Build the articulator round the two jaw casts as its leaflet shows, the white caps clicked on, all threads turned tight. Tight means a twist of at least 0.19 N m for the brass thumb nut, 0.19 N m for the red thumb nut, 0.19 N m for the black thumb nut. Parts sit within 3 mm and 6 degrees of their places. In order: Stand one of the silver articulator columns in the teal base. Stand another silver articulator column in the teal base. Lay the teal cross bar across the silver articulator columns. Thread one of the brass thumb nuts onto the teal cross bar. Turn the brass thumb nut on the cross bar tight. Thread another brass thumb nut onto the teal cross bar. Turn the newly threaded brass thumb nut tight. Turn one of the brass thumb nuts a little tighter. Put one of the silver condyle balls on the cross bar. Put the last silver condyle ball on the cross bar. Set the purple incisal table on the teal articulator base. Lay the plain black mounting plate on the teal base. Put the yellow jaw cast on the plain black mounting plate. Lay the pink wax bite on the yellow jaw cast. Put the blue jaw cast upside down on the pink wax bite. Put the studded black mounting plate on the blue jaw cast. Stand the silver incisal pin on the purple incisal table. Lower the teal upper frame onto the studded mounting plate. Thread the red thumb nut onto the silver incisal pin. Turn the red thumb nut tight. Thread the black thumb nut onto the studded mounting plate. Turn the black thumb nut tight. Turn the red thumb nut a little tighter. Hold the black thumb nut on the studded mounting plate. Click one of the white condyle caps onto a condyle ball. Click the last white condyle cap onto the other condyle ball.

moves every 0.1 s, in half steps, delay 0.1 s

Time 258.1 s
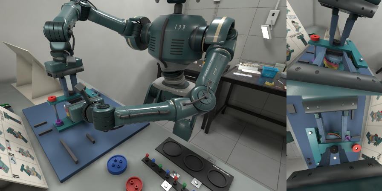C527 R427564377500600499427499432025e419489449 L429570374429517568570501572051e541558356

R500500500500568500500
hold
R500500500500504500500
hold
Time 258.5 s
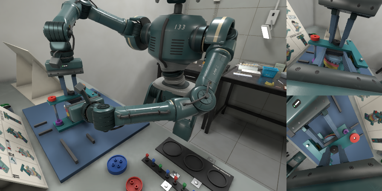C527 R427564377500600499410500457025e420488449 L429570374429517568570501572051e541558356

R500500500500500500510
R500500500500500500509
hold
R500500500
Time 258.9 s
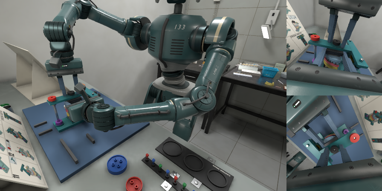C527 R427564377500600499410500457034e420488449 L429570374429517568569500572051e541558356

R500500500500492500500
R500500500500454500500
R500500500500412500500
R500500500500390500500e492514503
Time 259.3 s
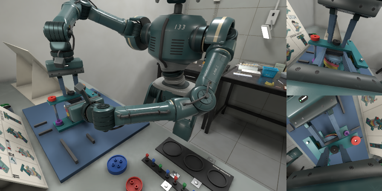C527 R427564376500600499428500431034e419490449 L429570374429517568569501572051e541558356

R500500500500386500500
R500500500500386500500
R500500500500386500500
R500500500500386500500
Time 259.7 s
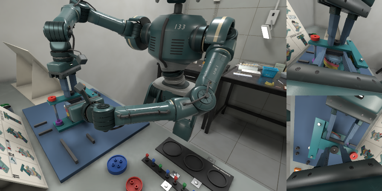C527 R427564376500600499502499400034e417493450 L429570374429517568569501572051e541557356

R500500500500386500500e494512505
R500500500500388500500
R500500500500386500500
R500500500500386500500
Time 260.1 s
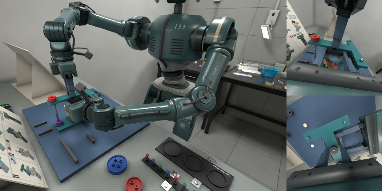C527 R427564377500600500575500434034e416496450 L429570374429517568569501572051e541558356

R500500500500386500500e496510502
R500500500500386500500
R500500500500384500500
R500502500500386498500
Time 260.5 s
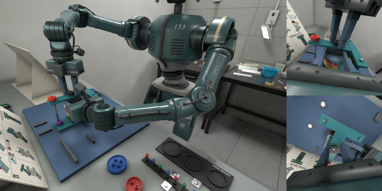C527 R427564377500600500599500511034e415499450 L429570374429517568569501572051e541558356

R500500500500386498500e496508504
R500500500500386500500
R500500500498386500500
R500502500500386500500
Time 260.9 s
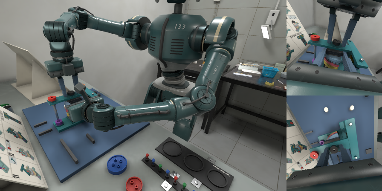C527 R427564377500600499559500580034e414501451 L429570374429517568569501572051e541557356

R500500500500386500500
R502500500500386500500e500502500
R500500500500386500500
R500500500500386500500
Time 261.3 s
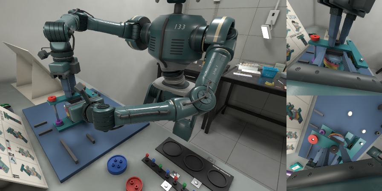C527 R427564377500600500481501598034e414503451 L429570374429517568569501572051e541558356

R500500500500386500500
R500500500500386500500
R500500500500384500500
R500500500500386500500e500504498
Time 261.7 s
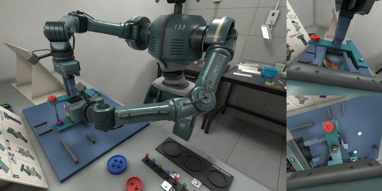C527 R427564377500600499415500552034e413505451 L429570374429517568569501572051e541558356

R500500500500394500500
R500500500500430500500
hold
hold
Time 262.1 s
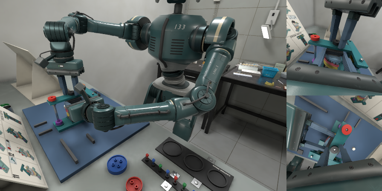C527 R427564377500600499400500504034e413506451 L429570374429517568569501572051e541558356

hold
R500500500500500500466
hold
hold
hold
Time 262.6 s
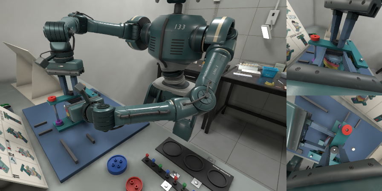C527 R427564377500600499400500504025e413506451 L429570374429517568570501572051e541558356

hold
hold
R502500500500526500500
R502500500500570500500
R500500500500600498500e502490498
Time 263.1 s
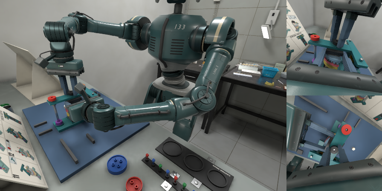C527 R427564377500600499401500517025e413506451 L430570374429517569570501572051e541558356

R500500500500612498500
R500500500500614500500
R502500500500614500500
R502500500500614500500
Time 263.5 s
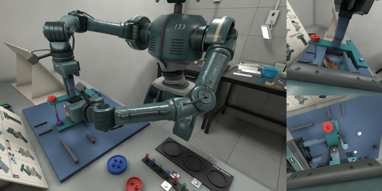C527 R427564377500600499444500583025e414504451 L429570374429517568570501572051e541557356

R500500500500614500500e502488502
R500500500500614500500
R500500500500616500500
R500500500500616500500
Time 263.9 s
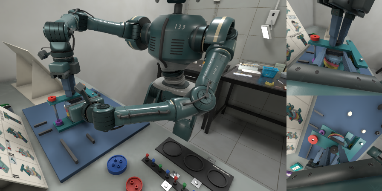C527 R427564377500600499523501597025e414502451 L429570374429517569570501572051e541558356

R500500500500614500500e504486498
R502500500500614500500
R502500500500614500500
R500500500500614500500
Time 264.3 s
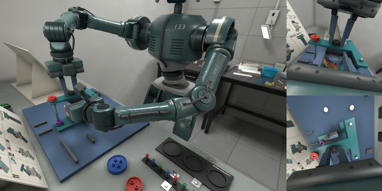C527 R427564377500600499588500548025e415500450 L429570374429517569570501572051e541557356

R500500500500614500500
R500500500500614500500e506484497
R500500500500614500500
R500500500500614500500
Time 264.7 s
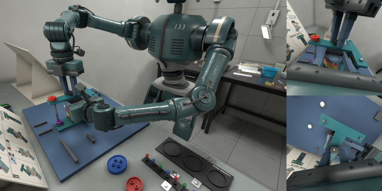C527 R427564377500600499595500469025e415497450 L429570374429517569570501572051e541558356

R500500500500614500500
R500500500500614500500e506484497
R502500500500614498500
R502500500500614498500
